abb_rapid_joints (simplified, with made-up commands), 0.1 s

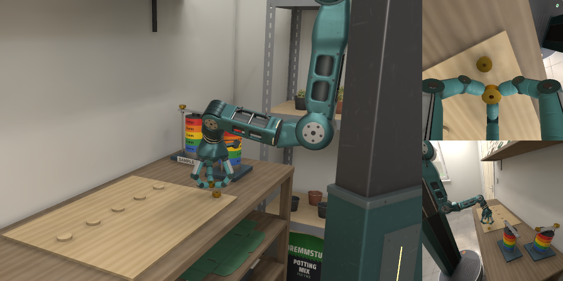R joints -38 -4 104 -35 -80 -119, 364 142 52, 0 0 -100, -92 39 0, 23, tips 0 -22 135, 16 9 136, -17 10 135. Torso joints 839. Base. Camera -692 769 509, 83 -49 -25, -50 -86 2
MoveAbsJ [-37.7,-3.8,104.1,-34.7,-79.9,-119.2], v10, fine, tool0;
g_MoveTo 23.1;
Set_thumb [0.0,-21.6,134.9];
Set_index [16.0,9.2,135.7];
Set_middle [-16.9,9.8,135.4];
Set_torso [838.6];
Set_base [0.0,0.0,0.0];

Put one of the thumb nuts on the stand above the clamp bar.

MoveAbsJ [-28.9,-3.2,111.1,-30.7,-81.6,-130.9], v400, fine, tool0;
g_MoveTo 8.3;
Set_thumb [0.0,-19.4,133.7];
Set_index [11.1,6.3,132.5];
Set_middle [-11.3,6.8,132.1];
Set_base [-0.3,0.0,0.0];
